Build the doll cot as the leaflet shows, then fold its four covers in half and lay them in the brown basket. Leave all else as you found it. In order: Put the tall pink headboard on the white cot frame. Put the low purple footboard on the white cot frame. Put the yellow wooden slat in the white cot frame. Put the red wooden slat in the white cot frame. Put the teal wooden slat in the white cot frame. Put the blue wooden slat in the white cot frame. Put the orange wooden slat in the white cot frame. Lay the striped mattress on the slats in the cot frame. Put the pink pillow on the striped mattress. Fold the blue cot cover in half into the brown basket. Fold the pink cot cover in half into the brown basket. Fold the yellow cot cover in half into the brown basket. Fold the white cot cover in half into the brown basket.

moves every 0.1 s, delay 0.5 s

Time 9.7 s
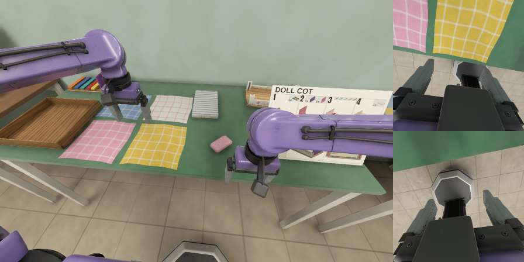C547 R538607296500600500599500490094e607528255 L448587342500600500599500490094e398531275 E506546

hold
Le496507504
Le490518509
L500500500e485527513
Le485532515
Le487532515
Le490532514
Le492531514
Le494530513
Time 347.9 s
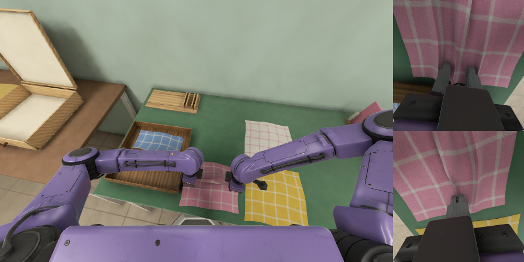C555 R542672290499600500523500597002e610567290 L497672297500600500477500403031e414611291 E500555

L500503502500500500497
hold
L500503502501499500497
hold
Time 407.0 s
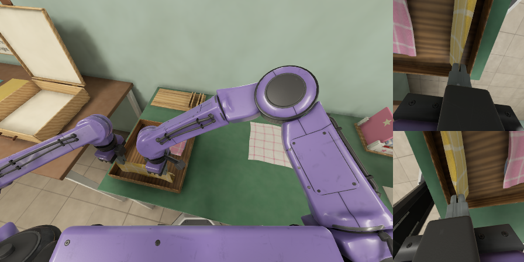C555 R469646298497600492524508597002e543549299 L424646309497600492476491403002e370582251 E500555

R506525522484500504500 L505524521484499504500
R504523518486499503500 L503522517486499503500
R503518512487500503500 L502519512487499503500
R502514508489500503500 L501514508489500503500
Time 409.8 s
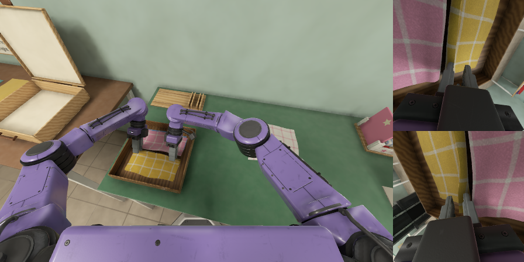C555 R474664319486581443518559579020e542588301 L429664330485581443481441421020e399597289 E500555

R503475515516500497500 L503476513515499497500
R503474512517500497500e517465508 L502474511517500496500
R502481507513500497500 L502480507513500497500
hold
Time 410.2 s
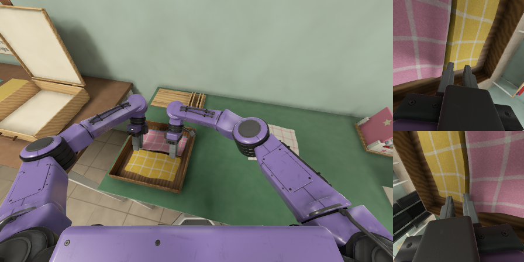C555 R474662322487582444518558580020e541587301 L429662332486581443482442421020e400594291 E500555

hold
hold
hold
hold
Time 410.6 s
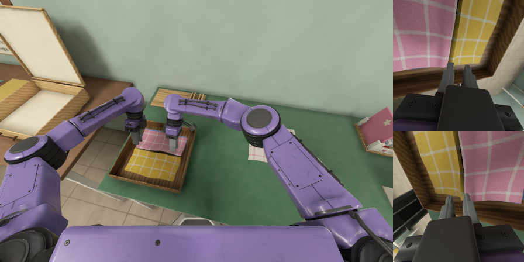C555 R475654328490590459519543588020e545577304 L430653337490590458481457412020e395591288 E500555

R500499499
hold
R499499499 L500500499
hold
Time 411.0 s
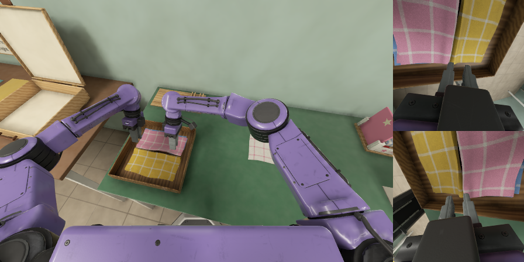C555 R476651328492593464520537591020e547573304 L431651338491593464480462409020e393590287 E500555

L500500499
hold
hold
hold
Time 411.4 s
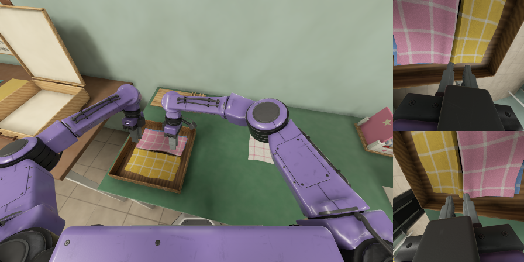C555 R476651329492593464520537591020e547573304 L431651338491593463480462410020e393590287 E500555

B501500497
B503500487
B505500472
R502500501 L502500501 B508500457
R503500502 L503500502 B511499445
B513499436
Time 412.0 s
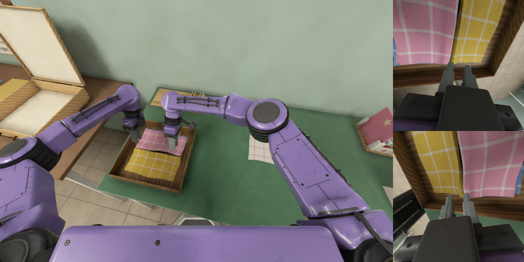C555 R475651328492593464520537591020e546573304 L431651338491593463480462410020e393590287 E500555

R502500501 L502500501 B513499430
L501500500 B514499427
B514499427
B514499430
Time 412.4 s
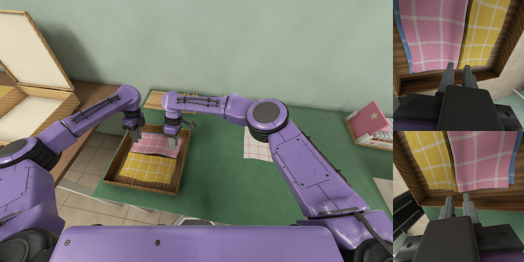C555 R476651328492593464520537591020e547573304 L431651338491593464480462409020e393590287 E500555

B513499436
B511499445
B508500458
L499499498 B506500471
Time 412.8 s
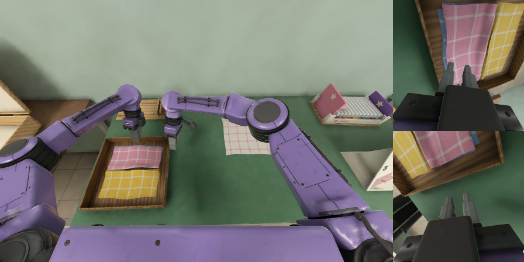C555 R476651328492593464520537591020e547573304 L431651338491593463480462410020e393590287 E500555

R498499498 L498499498 B503500486
L497500498
R498500499 L498500499
hold
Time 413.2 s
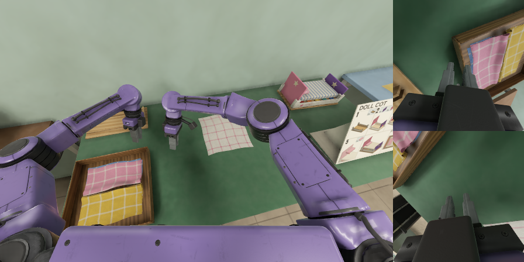C555 R476651328491593464520537591020e548573303 L431651338491593463480462410020e394590289 E500555

hold
hold
R517500509502497500540 L517500504502497500540
R534501517505494500540 L534501508505494500540
